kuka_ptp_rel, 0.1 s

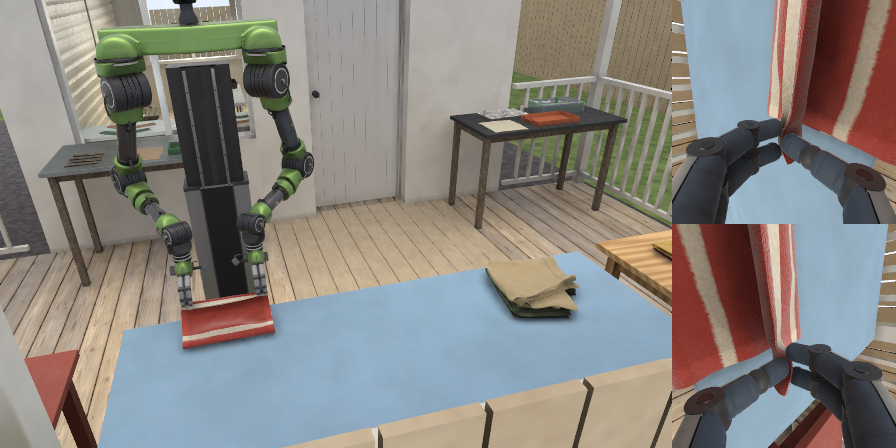R joints -31 -32 109 -3 -73 31, 322 -139 901, 70 0 -71, 71 1 70, 0, tips 0 -5 141, 12 10 146, -12 10 145. L joints -40 -30 108 -3 -75 42, 321 109 902, 70 1 -71, -71 0 -70, 0, tips 0 6 141, 12 -10 146, -12 -9 145. Torso joints 820. Base. Camera 1740 79 1857, -87 19 -45, 23 97 -4

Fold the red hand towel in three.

R: PTP_REL {A1 -2.38, A2 -0.51, A3 -1.55, A4 -1.31, A5 3.15, A6 3.17}
L: PTP_REL {A1 -2.38, A2 -0.44, A3 -1.49, A4 -1.33, A5 2.71, A6 2.91}
